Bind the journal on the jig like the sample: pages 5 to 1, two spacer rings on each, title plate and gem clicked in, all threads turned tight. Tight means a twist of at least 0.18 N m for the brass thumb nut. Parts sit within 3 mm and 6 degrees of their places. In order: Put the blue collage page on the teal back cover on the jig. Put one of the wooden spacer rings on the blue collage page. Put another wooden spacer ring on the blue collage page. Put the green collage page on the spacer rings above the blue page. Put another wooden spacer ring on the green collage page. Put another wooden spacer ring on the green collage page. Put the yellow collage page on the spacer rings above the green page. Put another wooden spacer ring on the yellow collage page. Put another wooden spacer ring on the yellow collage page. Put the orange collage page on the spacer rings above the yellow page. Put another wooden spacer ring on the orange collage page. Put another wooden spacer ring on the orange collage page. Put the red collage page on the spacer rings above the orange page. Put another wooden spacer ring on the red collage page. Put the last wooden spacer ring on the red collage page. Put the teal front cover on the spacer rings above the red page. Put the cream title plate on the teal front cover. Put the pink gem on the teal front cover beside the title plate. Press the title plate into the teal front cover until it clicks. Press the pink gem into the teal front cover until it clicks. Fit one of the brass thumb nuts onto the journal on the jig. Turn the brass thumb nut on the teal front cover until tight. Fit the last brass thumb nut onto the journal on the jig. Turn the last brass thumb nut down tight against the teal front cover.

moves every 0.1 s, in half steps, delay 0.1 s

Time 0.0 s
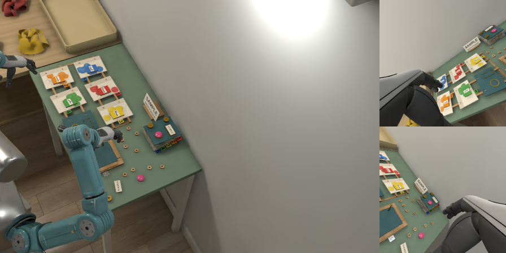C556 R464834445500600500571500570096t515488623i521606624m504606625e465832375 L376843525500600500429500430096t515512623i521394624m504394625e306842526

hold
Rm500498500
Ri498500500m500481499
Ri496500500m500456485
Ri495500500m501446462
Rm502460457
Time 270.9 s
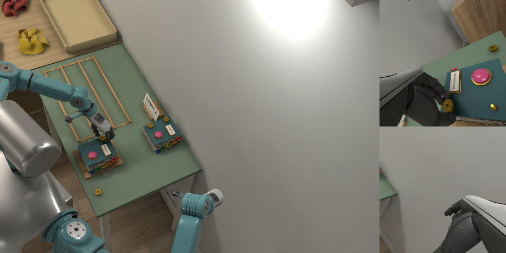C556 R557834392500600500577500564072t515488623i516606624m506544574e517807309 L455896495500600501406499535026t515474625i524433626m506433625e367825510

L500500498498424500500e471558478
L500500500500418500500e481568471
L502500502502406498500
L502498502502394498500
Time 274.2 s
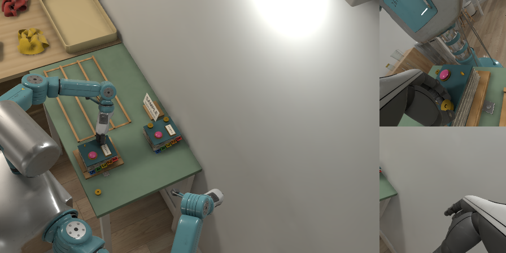C556 R557834392500600500577500564072t515488623i516606624m506544574e517807309 L455897495501600499513501599017t516470624i524439625m507437625e397831502

L500500500502568502500
L500500500502534502500
hold
hold
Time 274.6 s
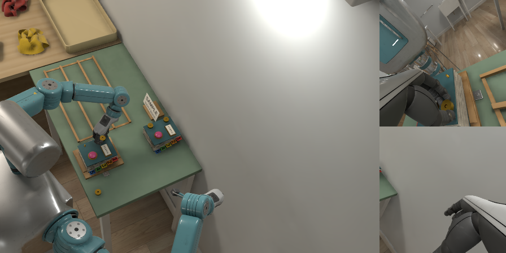C556 R557834392500600500577500564072t515488623i516606624m506544574e517807309 L455897495500600500558500582017t516470624i524439625m507437625e408829497

Lt500488497i499506498m499506498
Lt500496499i500502499m500502499
Lt500501500i500499500m500499500
Lt500501500i500499500
Lt500501500i500498500m500498500
Lt500502500i500498500m500498500
hold
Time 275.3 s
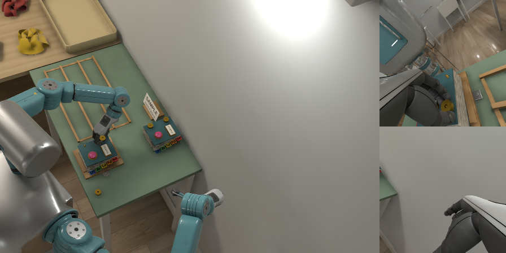C556 R557834392500600500577500564072t515488623i516606624m506544574e517807309 L455897495500600500558500581022t515473624i525436625m507435625e409829497

hold
hold
L500498500
L500494500500494500500
L502494500500468498500t500499500i500498500e478494515
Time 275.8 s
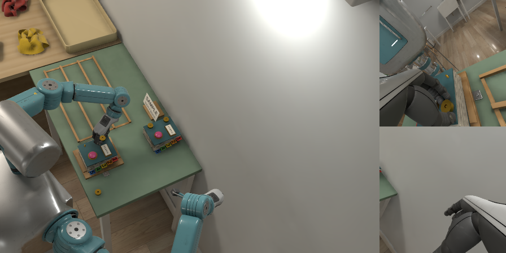C556 R557834392500600500577500564072t515488623i516606624m506544574e517807309 L455897495500600500558500581024t515474624i525435625m507434625e409829497

L502496502500438498500i499498500
L500498502500412500500
L498500500498396500500m500499500e404510538
L498500500498388500500
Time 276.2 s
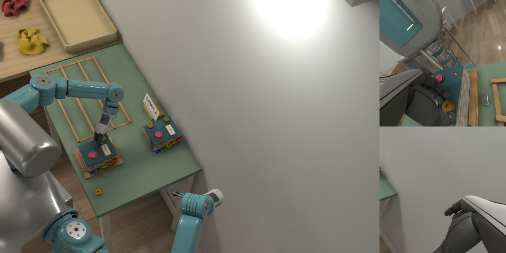C556 R557834392500600500577500564072t515488623i516606624m506544574e517807309 L456896495500600501522499597025t515473624i524433625m507434625e400830502

L500500500500386500500
L500500500500386498500e390496522
L498500500500388498500
L498500500498400498500
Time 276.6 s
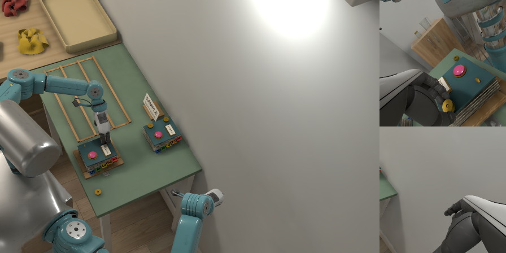C556 R557834392500600501577500564072t515488623i516606624m506544574e517807309 L456896495499600501444499583025t515473624i524433625m507433625e378830508

L500500498498414498500
L500500498498422498500
L501500496498422500500e463524489
L501500496498420500500e469558476
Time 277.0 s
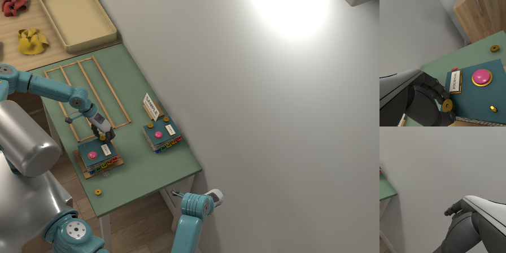C556 R557834392500600501577500564072t515488623i516606624m506544574e517807309 L455896495500600501405500532025t515473624i524433625m507433625e365827509

L500500500500414500500e480572467
L500500502502404500500
L502500502502394500500
L504498502502388498500
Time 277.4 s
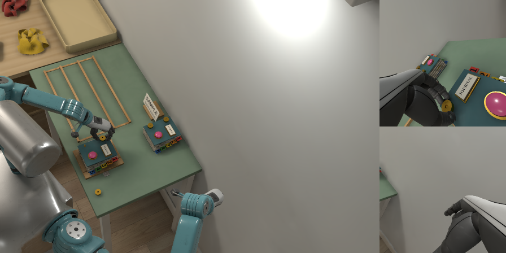C556 R557834392500600500577500564072t515488623i516606624m506544574e517807309 L455896495499600499404499471025t515473624i524433625m507433625e361840503

L502500502502390498500
L500504502502402500500
L500506502502424502500i500504500m500503500e564534470
L502506500502458502500i500505500m500504500
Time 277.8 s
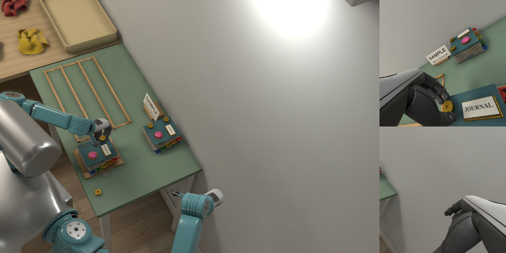C556 R557834392500600500577500564072t515488623i516606624m506544574e517807309 L455896495501600500451500413025t515473624i524433625m507433625e372853496

Li500505500m500504500
L500502500500498502500i500505500m500504500
Li500501500m500505500
L500502500t500496499i500502499m500501499
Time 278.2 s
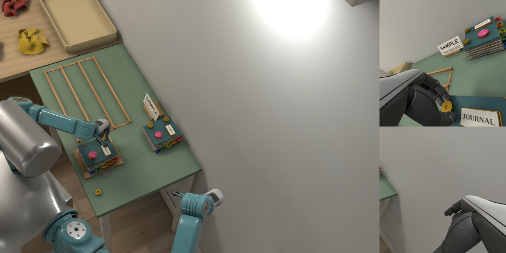C556 R557834392500600500577500564072t515488623i516606624m506544574e517807309 L456897495500600500468500405021t515473624i524438626m507437625e377855494

L500502498500510500500t501489497i499504498m499502498
L500502498500538500500t501487497i499505498m499503498
L500502500500568500500t501489498m500504499
L500500502500594500500i499505499m500505499
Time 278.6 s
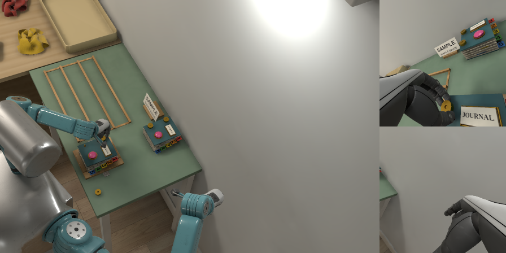C556 R557834392500600500577500564072t515488623i516606624m506544574e517807309 L456897495500600500457500410018t516471624i524439625m506437625e375854495

L500500502500608500500t500488497i499506498m500506498e432438540
L498502500498612500500t500486496i499507498
L498502500498610500500t499485496
L498502500498598500500t499486496e492438529
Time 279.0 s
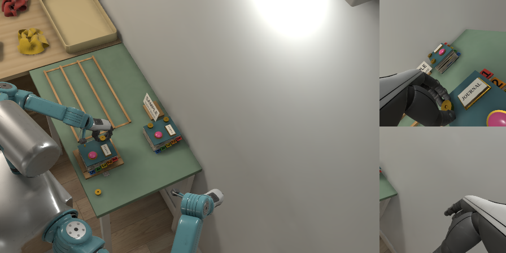C556 R557834392500600501577500564072t515488623i516606624m506544574e517807309 L456897495499600500408499461017t516471624i524439625m506438625e362842502

L500502502498588500500m500507497
L499502504500584500500
L500502502500582500500
L500502502500584500500
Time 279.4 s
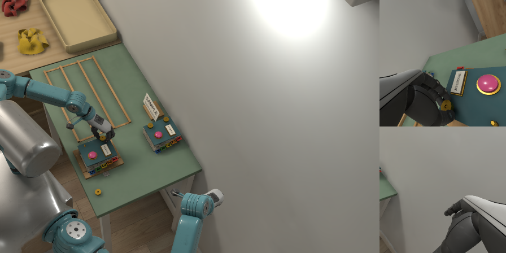C556 R557834392500600500577500564072t515488623i516606624m506544574e517807309 L455897495499600500403499526017t516470624i524439625m506438625e364832507

L500502502498594500500
L502502502498604500500
L502502502500612500500
L500502500500614500500
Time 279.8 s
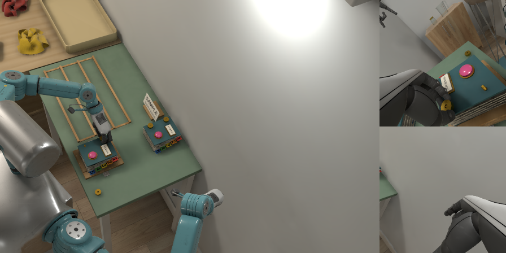C556 R557834392500600500577500564072t515488623i516606624m506544574e517807309 L455897495500600500440500580017t516470624i524439625m506438625e375833507

L500502500500614500500
L500502500502612502500e613478470
L502500500502602502500
L502500500502588502500
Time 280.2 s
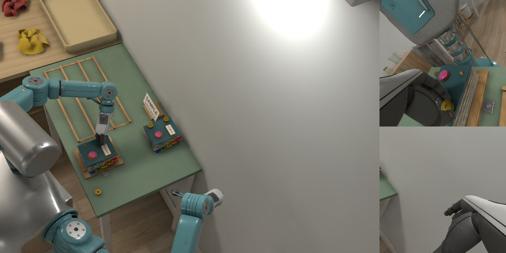C556 R557834392500600500577500564072t515488623i516606624m506544574e517807309 L455897495501600499517500599017t516470624i524439625m506438625e398832502

L500500500502556502500
L500500500502524500500
hold
Lt498491497i498506498m500505498
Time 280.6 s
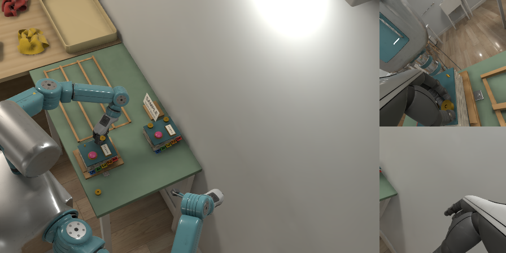C556 R557834392500600500577500564072t515488623i516606624m506544574e517807309 L455897495501600500556500583017t516470624i524439625m506438625e407830497

hold
Lt499494499i499504499m500503499
L502500500t500499500i500501500m500501500
Lt501500500i501499500m500499500
Lt500501500i500499500m500499500
Lt500502500i500498500m500498500
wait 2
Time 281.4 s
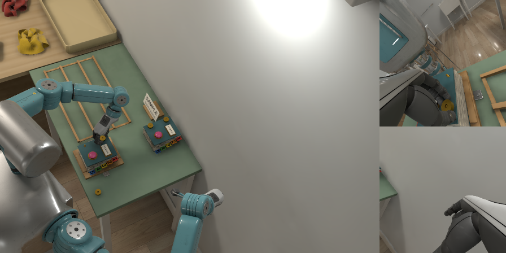C556 R557834392500600500577500564072t515488623i516606624m506544574e517807309 L456897495501600500556500583022t516473624i524436626m506435625e408830497

Lt499500500
Lt500499500
L500498500
L500496500500488500500i500499500
L500494502500460500500
L500496502500430500500e446502527
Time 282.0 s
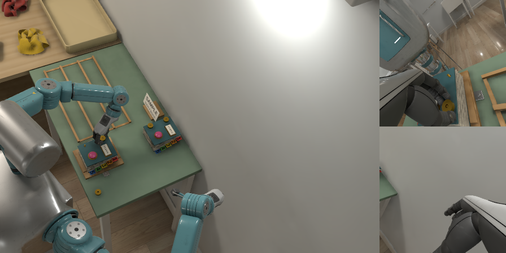C556 R557835392500600500577500564072t515488623i516606624m506544574e517807309 L456896495500600500551500586023t516472624i525435626m506434625e407830498

L500498502500404500500
L500500500500392500500i500501500
L498500500498388500500e389508532
L500500500498388498500
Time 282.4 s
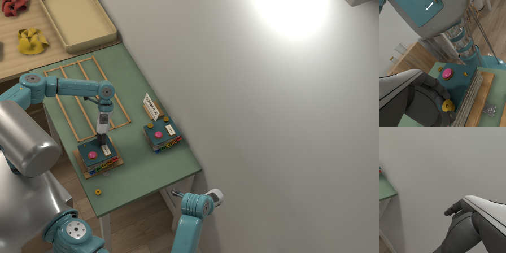C556 R557834392500600500577500564072t515488623i516606624m506544574e517807309 L456896495499600501484499599023t516472624i525435626m506434625e392832504

L500500502498388498500
L500500502500392498500
L498500500500404498500e431482507
L498500498500412498500i500500499e447490501
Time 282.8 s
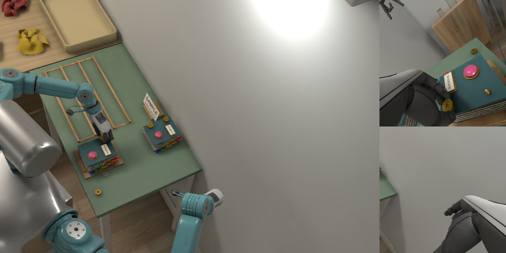C556 R557834392500600501577500564072t515488623i516606624m506544574e517807309 L455896496499600501419499558023t516472624i525435626m506434625e371831508

L500498498498416500500e457520490
L501500496498414500500i499501499e465554475
L500500500500412500500e476574465
L502500502500402498500i500499501
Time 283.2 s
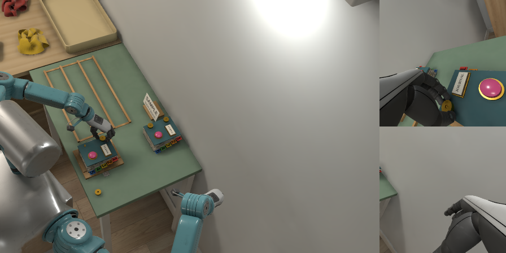C556 R557834392500600500577500564072t515488623i516606624m506544574e517807309 L455896495499600500400499501023t516472624i524435625m506434625e361835506

L502500502500392498500
L502502502502398498500i500499500
L502504502502414500500t499498500i499503500m500502500
L502506502502446502500t499500500i499506500m500505500
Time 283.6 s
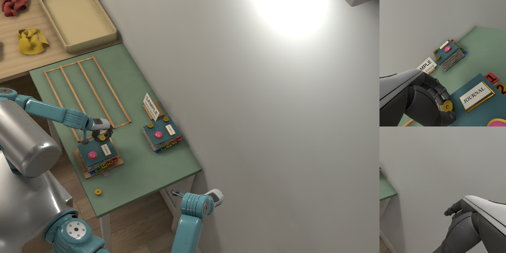C556 R557834392500600500577500564072t515488623i516606624m506544574e517807309 L455896495501600500423500436024t516473624i524434625m506434625e364849499

L502506502i500505500
L500506500500496502500i500506500m500505500
Lm500501500
L498502500500500500500t500493499i499503499m500502499
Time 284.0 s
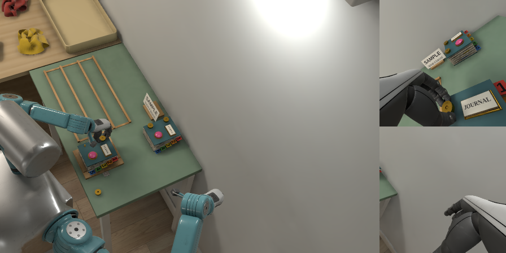C556 R557834392500600500577500564072t515488623i516606624m506544574e517807309 L456897495500600500435500424020t515474625i524440626m506439626e368853496

L498502500500504500500t501486497i499505498m500505498
L498502500500528500500t501482495i499507497m500507497
L500502500500560500500
L500502500500588500500i498509497m499509497
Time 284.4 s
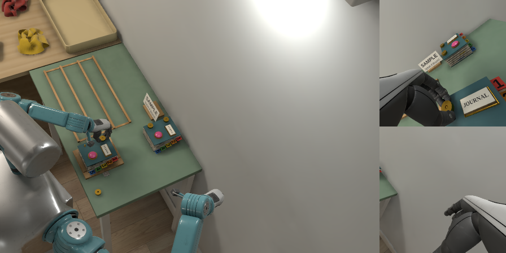C556 R557834392500600500577500564072t515488623i516606624m506544574e517807309 L456897495500600500425500434017t516471624i524440626m507439625e367852496

L500502500500604502500
L500502500500602500500e485434536
L498502502498594500500
L498502502498588500500
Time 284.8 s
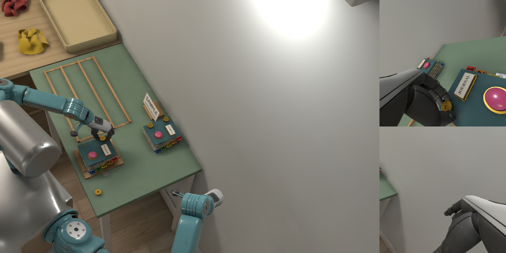C556 R557834392500600500577500564072t515488623i516606624m506544574e517807309 L456897495500600501400500497017t516471624i524440626m506439625e361841503

L500502502500588500500
L500502502500588500500
L500502502500596500500
L500502502500606500500
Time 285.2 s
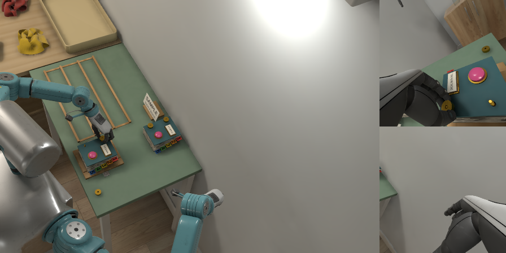C556 R557834392500600500577500564072t515488623i516606624m506544574e517807309 L456897495500600501418499557017t517471624i524440626m506440625e366835506

L500502502498612500500
L500502502500614500500t497484496
L502502502500606500500
L502502502500592502500e596480476
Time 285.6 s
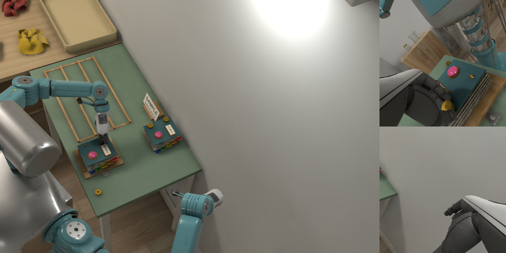C556 R557834392500600500577500564072t515488623i516606624m506544574e517807309 L455897495501600500482500598017t517471624i524440626m506440625e385836504

L502502502502560502500
L502502502502528500500
hold
hold
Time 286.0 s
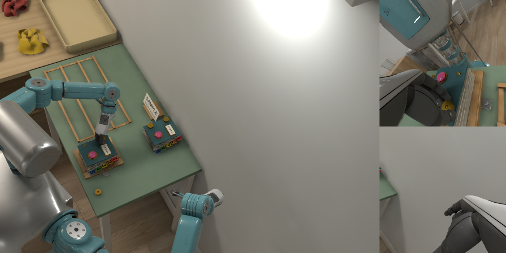C556 R557834392500600500577500564072t515488623i516606624m506544574e517807309 L455897495500600500517500598017t517471625i524439626m506440625e398834501

Lt496486496i499509497m500507497
Lt498494499i500504499m500503499
Lt500501500i500499500m500499500
Lt500501500
Lt500502500i499498500m500499500
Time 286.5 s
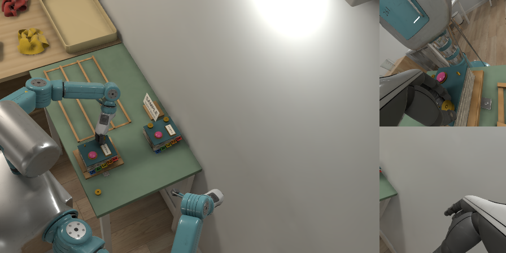C556 R557834392500600500577500564072t515488623i516606624m506544574e517807309 L455897495500600500518500598019t518472625i524438626m506438626e398834501

Lt500502500i499498500m500498500
Lt500504500i500496500m500497500
Lt500502500i500496500m500496500
Lt500500499i500496500
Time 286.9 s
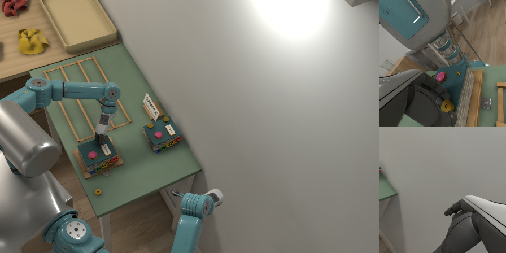C556 R557834392500600500577500564072t515488623i516606624m506544574e517807309 L455897495500600500518500598025t518476625i524436626m506436626e398834501

Lt500499500
Li500497500m500498500
L500498498
L500496498500498500500
L502494500500476500500
L502496500500446500500i500501501e449500520
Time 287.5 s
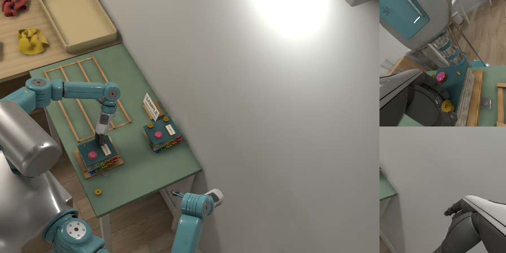C556 R557834392500600500577500564072t515488623i516606624m506544574e517807309 L455897495500600500516500599027t518475625i523432625m506433625e398833501

L500498502500418500500m500501501
L498500502500398500500t499499500i501500500m500499500
L498500502500388500500i500500499m500499500
L498500500500386498500t498499500m500500499e398494513
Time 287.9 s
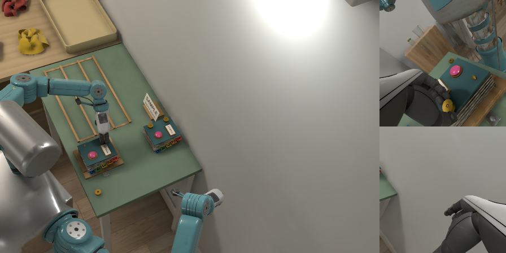C556 R557834392500600501577500564072t515488623i516606624m506544574e517807309 L455896495499600501455499589027t517475625i524433626m506433626e383835505

L500498500500394498500
L500500498498404498500
L501500496498412498500e451516490
L501500496498412498500m501500500e459550475
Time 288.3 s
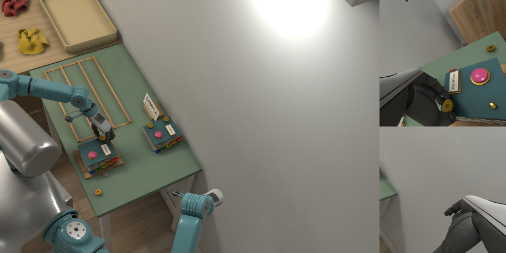C556 R557834392500600501577500564072t515488623i516606624m506544574e517807309 L455896495499600501407499536026t516474625i523433625m506433625e365833507

L500500498500406500500e473572460
L500500502500398500500
L502498502502390498500
L502500502502386498500
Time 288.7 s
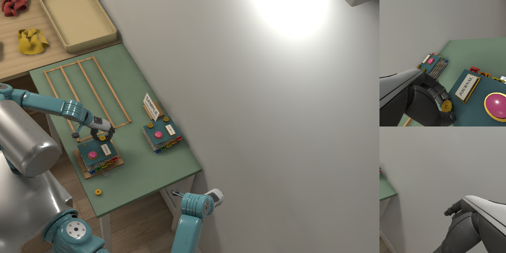C556 R557834392500600500577500564072t515488623i516606624m506544574e517807309 L455896495499600499405499468026t516474625i523433625m507433625e360845501

L502500502502386500500
L502502502500396500500
L502504500500408500500t499497499
L500506500502440502500t499493499i500504500m500504500
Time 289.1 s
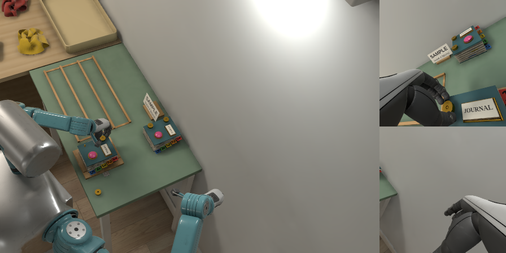C556 R557834392500600500577500564072t515488623i516606624m506544574e517807309 L456896495501600499454500411026t516474625i523433625m507433625e371858491

L500506500501474504500t500499499
Lt501500500i500505500m500504500
Li500505500m500504500
Li500505500m500505500
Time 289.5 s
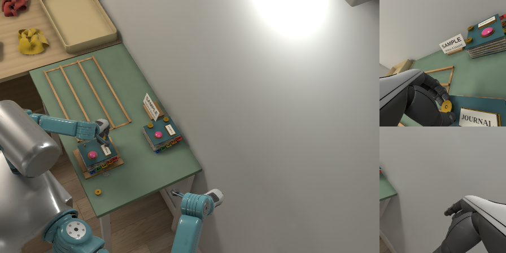C556 R557834392500600500577500564072t515488623i516606624m506544574e517807309 L455897495500600500472500404021t515473624i524437625m507437625e378862487

Lt500497500i500501500m499500500
L500502498500520500500t501487497i499504498m499503498
L500502498500550500500t502478493i499508496m499507496
L500502500500576500500t503475491i498512495m500510495e438462543
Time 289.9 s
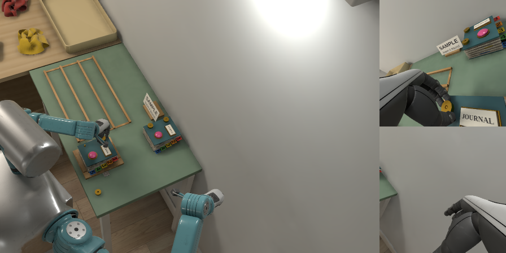C556 R557835392500600500577500564072t515488623i516606624m506544574e517807309 L456897495500600500463500407018t515472624i524438625m506439625e377861487

L500502502500594500500
L502502502500602500500t499477492i498513496m500510496
L502502500498606500500
L500502498498604500500t496477492m500508497
